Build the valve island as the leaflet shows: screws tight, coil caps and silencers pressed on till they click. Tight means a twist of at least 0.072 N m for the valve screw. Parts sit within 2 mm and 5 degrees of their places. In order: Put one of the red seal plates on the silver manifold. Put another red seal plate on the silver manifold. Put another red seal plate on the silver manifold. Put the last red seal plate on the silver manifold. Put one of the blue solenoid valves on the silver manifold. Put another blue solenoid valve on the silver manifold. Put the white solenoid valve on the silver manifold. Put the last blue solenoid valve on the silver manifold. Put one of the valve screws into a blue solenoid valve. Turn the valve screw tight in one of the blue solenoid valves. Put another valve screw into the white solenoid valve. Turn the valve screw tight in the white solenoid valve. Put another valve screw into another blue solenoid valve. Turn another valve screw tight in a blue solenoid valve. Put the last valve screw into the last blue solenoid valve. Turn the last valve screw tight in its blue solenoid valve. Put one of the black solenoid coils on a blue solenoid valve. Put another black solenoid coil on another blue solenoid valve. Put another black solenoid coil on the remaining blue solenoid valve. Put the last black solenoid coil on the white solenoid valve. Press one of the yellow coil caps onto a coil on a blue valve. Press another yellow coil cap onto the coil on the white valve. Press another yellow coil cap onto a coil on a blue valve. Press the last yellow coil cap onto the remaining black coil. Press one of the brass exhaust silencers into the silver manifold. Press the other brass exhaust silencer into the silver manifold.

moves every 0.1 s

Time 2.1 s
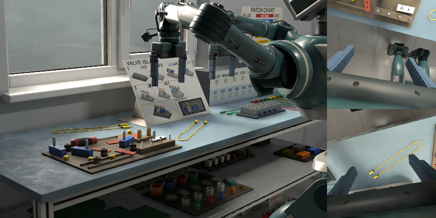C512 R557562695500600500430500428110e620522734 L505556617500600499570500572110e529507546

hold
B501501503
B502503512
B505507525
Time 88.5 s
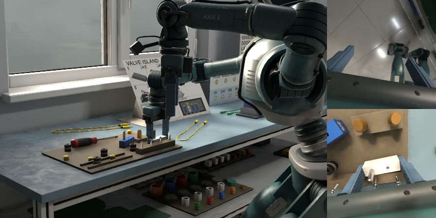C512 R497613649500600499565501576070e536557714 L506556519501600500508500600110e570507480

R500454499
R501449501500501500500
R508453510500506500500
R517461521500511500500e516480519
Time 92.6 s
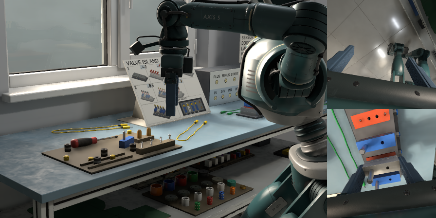C512 R609600787502600501572500431070e644539720 L507556519501600500508500600110e570507480

R500503501
R500505500
R500505500
R500504500
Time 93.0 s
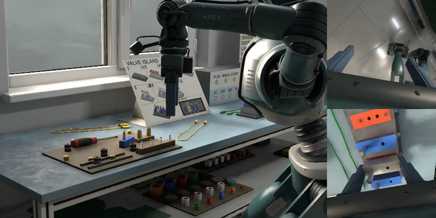C512 R609602788501600501572500431070e643540720 L507556519501600500508500600110e570507480

R500504500
R500504500
R500504499
hold
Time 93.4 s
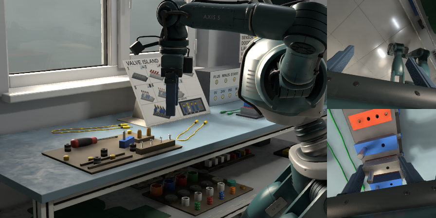C512 R610604788502600501572500431070e643540720 L507556519501600500508500600110e570507480

hold
R500501500500500500510
hold
hold
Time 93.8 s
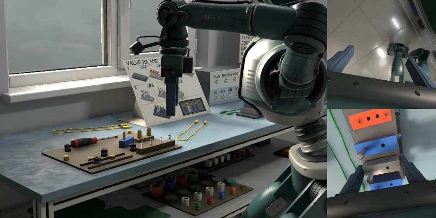C512 R610604788501600502572500431079e643541720 L507557519501600500508500600110e570507480

hold
R500498500
R500485500
R498470498500498500500
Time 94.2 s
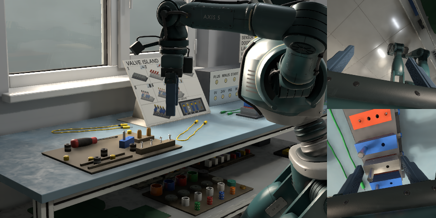C512 R610601788501600502572500431080e644539720 L507556519501600500508500600110e570507480

R488463487500487500500e505491495
R475464475500476500495
R464475465499470500500
R456488458499468500494
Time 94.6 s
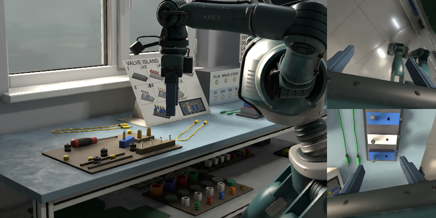C512 R600587778501600502590500456075e646535718 L507556519501600500508500600110e570507480

R452496454499468500500e500501500
R453499453499468500495e495504505
R452500453499468500500e491503509
R452500454499468500495e487503513
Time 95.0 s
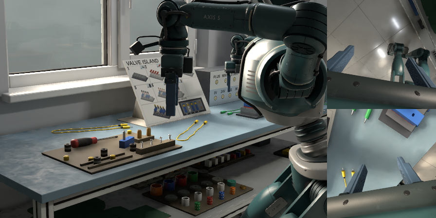C512 R579586757501600502600498504064e644535719 L507556519501600500508500600110e570507480

R452500454499468501500
R451500453499468501495
R451500453499468500500
R452500453499468500495e458507526
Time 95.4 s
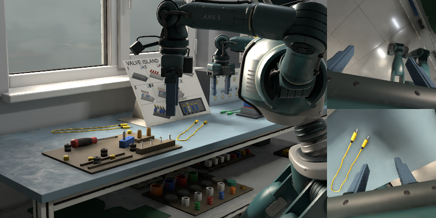C512 R558586736501600502586499551054e633536728 L507556519501600500508500600110e570507480

R453500453499468500500
R453500454499468500495
R452500453499468500500
R452499454499468501495
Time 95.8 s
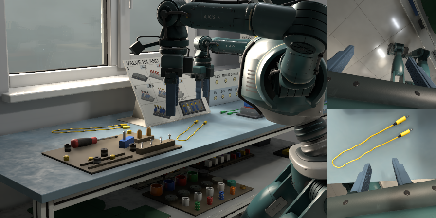C512 R538586715501600501551499586044e608538738 L507557519501600500508500600110e570507480

R453500454499468501500
R453500453500468500495
R453500454500469500500
R452500453499468501500
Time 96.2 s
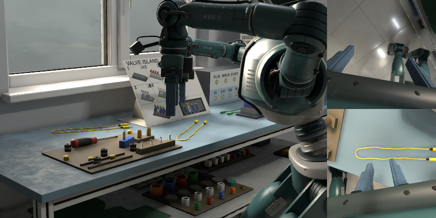C512 R520586696501600501510499599034e576542738 L507556519501600500508500600110e570507480

R453500454499468501500
R453500454500469501500e439502474
R453500454500469501500
R453499455500468501500
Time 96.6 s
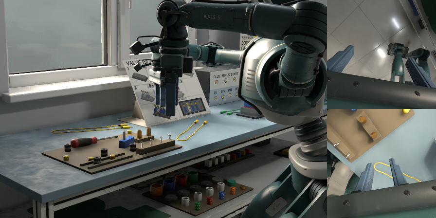C512 R496586673500600500456500590034e547544726 L507556519501600500508500600110e570507480

R453501455500468501500
R453504455499469501500
R455512457499469501500
R460520463500471501500
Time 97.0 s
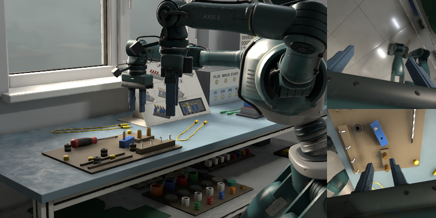C512 R477588652500600500419501559034e528545706 L507556519501600500508500600110e570507480

R475528478500479501500
R491529494500490501500
R498520502500496501500
hold
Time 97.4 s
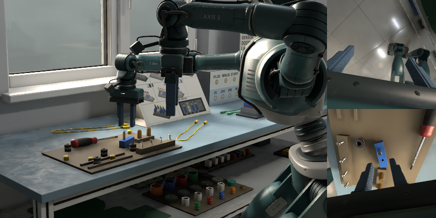C512 R470598646500600500409500541034e524549699 L507556519501600500508500600110e570507480

hold
hold
R500500500
hold
R500506500
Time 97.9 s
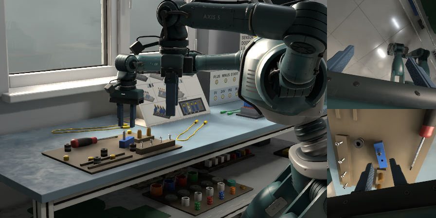C512 R470599646500600500409500541034e524549699 L507556519501600500508500600110e570507480

R500515500500501501500
R500524500
R500528500
R500526499
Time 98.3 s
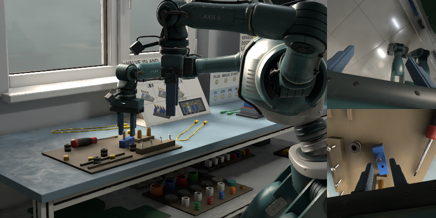C512 R470607646499600500409499541034e524553699 L507556519501600500508500600110e570507480

R500518500
R500510500
R500504500
hold
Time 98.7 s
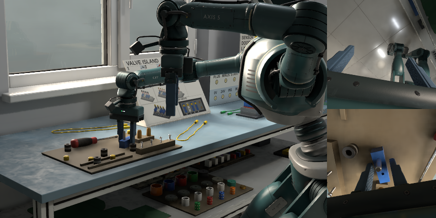C512 R470614646499600500409499541034e525556698 L507556519501600500508500600110e570507480

R500500500500500500466
hold
hold
hold
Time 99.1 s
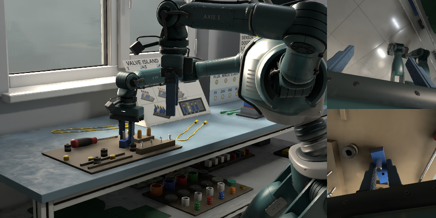C512 R470614646499600500409499541021e525556698 L507556519501600500508500600110e570507480

hold
hold
R500485500
R500467500
R500450499499501500500
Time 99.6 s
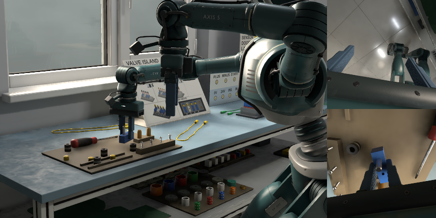C512 R470609646499600500409499541021e524553699 L506557519501600500508500600110e570507480

R503442502499503499500
R516449516500508499500
R531463530500513500500
R541479540500515500500
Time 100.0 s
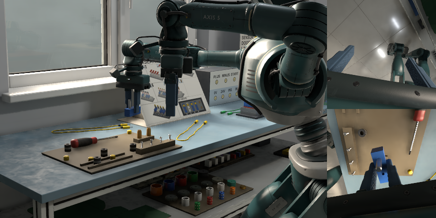C512 R477585653498600499415499552021e529544707 L506557519501600500508500600110e570507480

R545492545500516499500
R547499547500516498500
R548501547500516498500
R548501547500516499500
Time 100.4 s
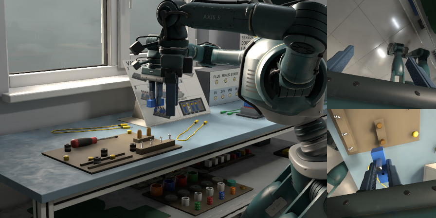C512 R497583673499600500430500571021e549544727 L506557519501600500508500600110e570507480

R548501547500516499500
R548501547500516499500
R548501547500516499500
R548501547500516499500
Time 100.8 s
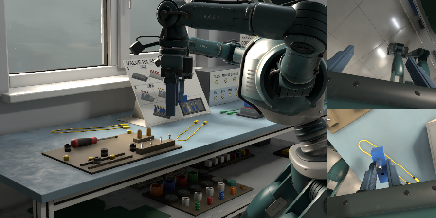C512 R518583694499600500449500586021e578542739 L506556519501600500508500600110e570507480

R547500547500516499500
R547500547500516500500e571493497
R547500547500516500500e570496489
R548501546500516500500e565497483
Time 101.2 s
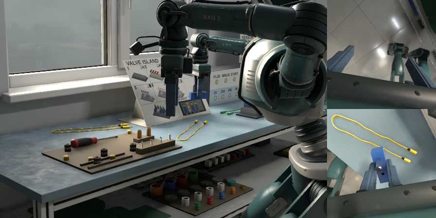C512 R539583716499600500472500596021e610539738 L507557519501600500508500600110e570507480

R547501546500516499500e558496479
R547500547500516499500
R547500546501516499500
R547500547501516500500
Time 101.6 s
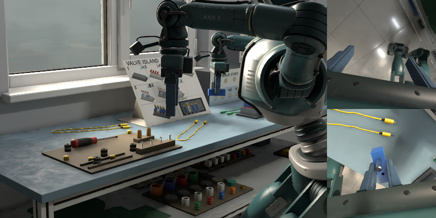C512 R559583737500600500496500600021e634537728 L507557519501600500508500600110e570507480

R547500547500516500500e530500478
R547500546500516500500e522502482
R547501546501515499500e516501486
R547500547501515499500
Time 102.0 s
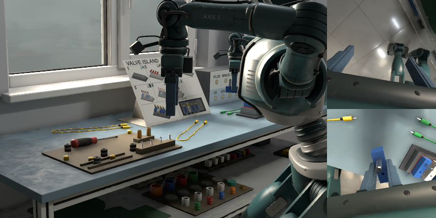C512 R580583758500600500520500598021e645537719 L507556519501600500508500600110e570507480

R547500546501516500500
R546500546501516500500
R546500547501516499500e496501504
R546501547501516499500
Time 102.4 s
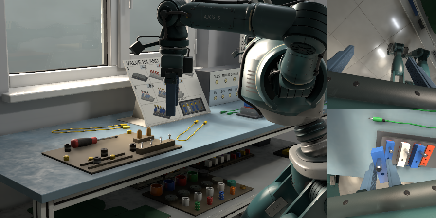C512 R599583776499600500541500591021e646536718 L507556519501600500508500600110e570507480

R545503546501515499500
R542507543501514499500
R539511540501514499500
R528522531501512499500
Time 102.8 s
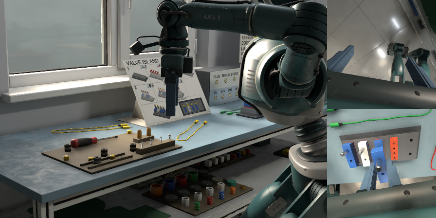C512 R620586798500600500563500577021e638536725 L507556519501600500508500600110e570507480

R515535517501509499500
R505533508501505499500
R500521503e497513502 Le501500500
R497510501
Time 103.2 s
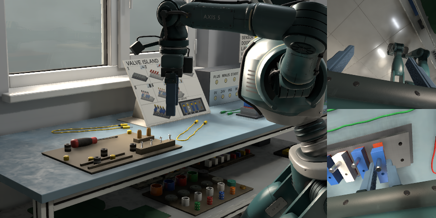C512 R625599803501600501570499571021e634542728 L507556519501600500508500600110e570507480

hold
R499500500
hold
hold
R500501500
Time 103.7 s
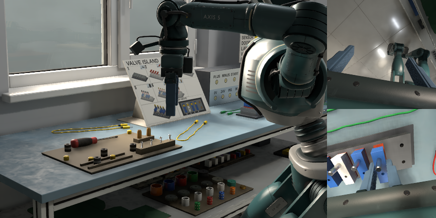C512 R624600803501600501570499572021e634543728 L507556519501600500508500600110e570507480

R500503501
R500504501
R500504501500499499500
R500503501
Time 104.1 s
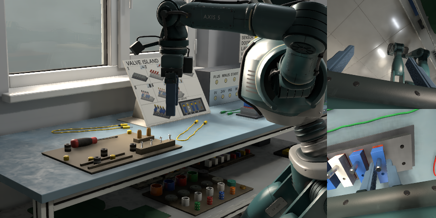C512 R625602803501600501569498572021e633543728 L507556519501600500508500600110e570507480

R500503500
R500504500
R500504500
R500503500
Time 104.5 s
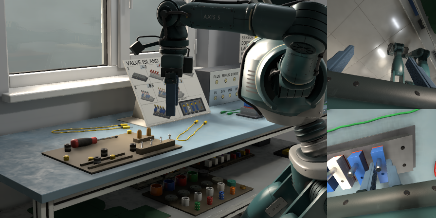C512 R625603803502600501569498572021e633544728 L507556519501600500508500600110e570507480

hold
hold
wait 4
R500501500500500500511
hold
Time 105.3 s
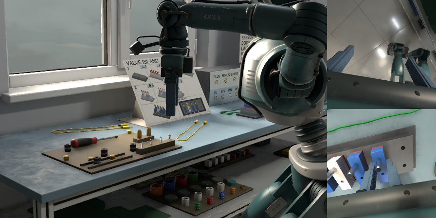C512 R624604803501600501569498572022e633544728 L507556519501600500508500600110e570507480

hold
hold
R500495500
R500482500
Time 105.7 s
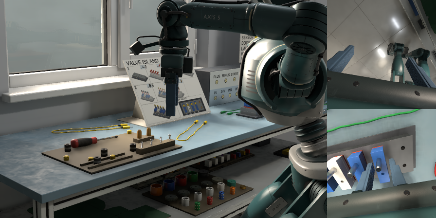C512 R624603803501600501569498572032e633544728 L507556519501600500508500600110e570507480

R497469496
R486463485500497500500
R474465473500495500500
R464477462499494500500e523493481
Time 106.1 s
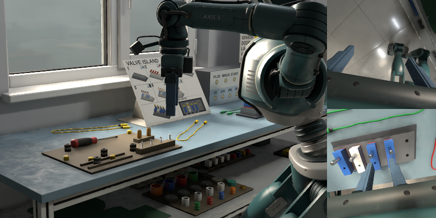C512 R620590799502600502567498574032e639537724 L507556519501600500508500600110e570507480

R457490456499493501497e520500483
R454497454499493501500e516501485
R453499452499493501497e510503491
R454500452499493501500e506502494
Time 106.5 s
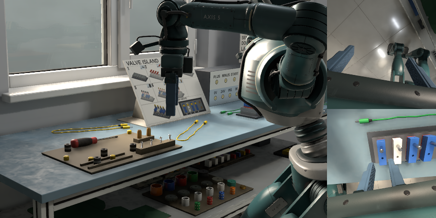C512 R602586779501600502559498581029e646537717 L507556519501600500508500600110e570507480

R453501452499493501500e501501499
R454501452498494500500e495502505
R453500452498494500497e490501510
R453500451499493501500e487500512
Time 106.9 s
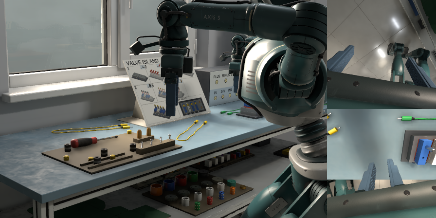C512 R580586755501600501550498587026e645537719 L507556519501600500508500600110e570507480

R453500452499493501500e483502516
R453500452499493501500e474503521
R453500451499493500500e468500524
R455500450499493500500e461501525
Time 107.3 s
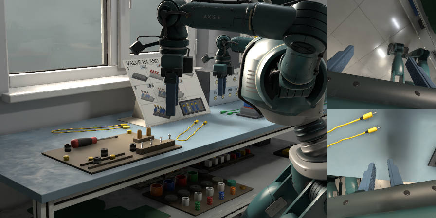C512 R560586733501600501540499592026e634537727 L507557519501600500508500600110e570507480

R457500450499493501497e456503524
R458500448499493501500e448503523
R460500447499494500496e440505521
R462500445499494500500
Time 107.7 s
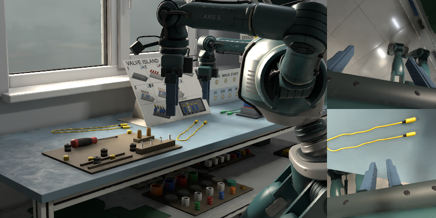C512 R542586710501600500531499595021e611539737 L507556519501600500508500600110e570507480

R464500444500493501500
R466500444500493501500
R467500442499493500500
R468500442499493500500e424505487
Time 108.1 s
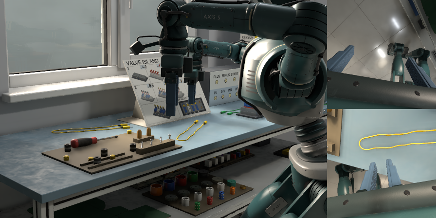C512 R527586685500600500520500598021e578542739 L507556519501600500508500600110e570507480

R469500443500493501500
R469502443500494501500
R470508444500494500500
R473519449499493500500
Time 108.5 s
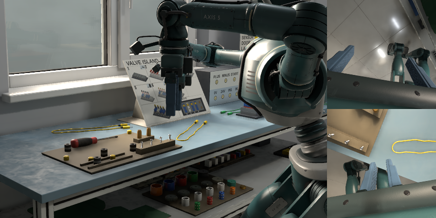C512 R515586662500600500512500599021e547544725 L507556519501600500508500600110e570507480

R479527460499494501500
R489532480
R496530495500498501500
R499517502
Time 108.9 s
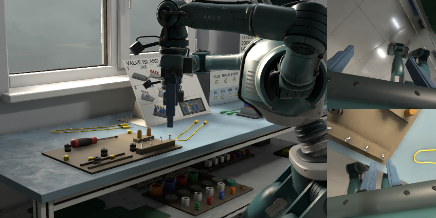C512 R508600648500600500504500600021e538551717 L507556519501600500508500600110e570507480

R500505502
hold
hold
hold
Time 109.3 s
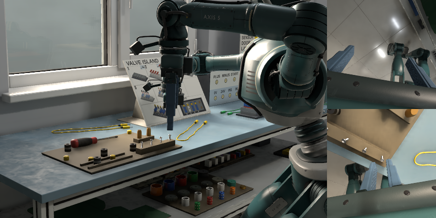C512 R508601648499600500504500600021e538551718 L507556519501600500508500600110e570507480

R500508501
R500515501
R500515501
R500511501
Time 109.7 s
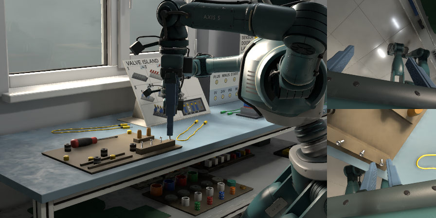C512 R508606649499600500504500600021e539553718 L506556519501600500508500600110e570507480

R500507501
hold
hold
R500499499500500500479
hold
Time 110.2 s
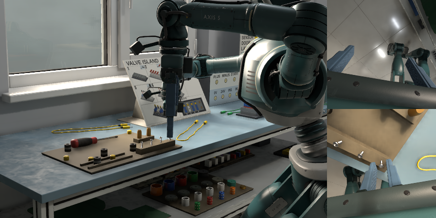C512 R508607649499600500504500600020e539554718 L507556519501600500508500600110e570507480

hold
hold
hold
hold
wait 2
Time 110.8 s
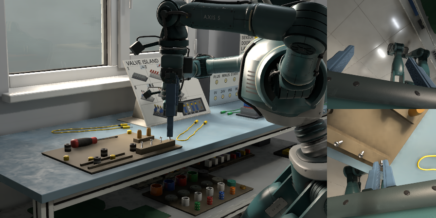C512 R508607649499600500504500600008e539554718 L507556519501600500508500600110e570507480

R500485500
R500468500e498484501
R500452500e496474500
R502443503
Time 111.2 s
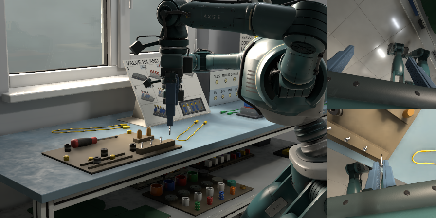C512 R508598649499600500504500600008e538547718 L506556519501600500508500600110e570507480

R510451518499500499500
R519463537
R526480550
R530491556
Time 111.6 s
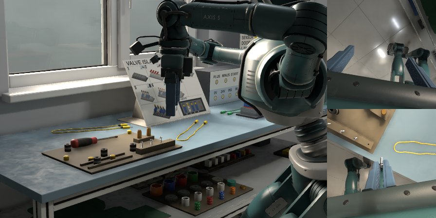C512 R515578663499600499504501600008e551541728 L507556519501600500508500600110e570507480

R531498557
R531500558
R532501558
R533501557
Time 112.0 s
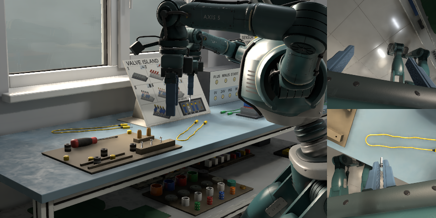C512 R529577689499600499504501600008e582541739 L506556519501600500508500600110e570507480

R535501556
R537501555
R539501553e567497486
R540501552e560500481
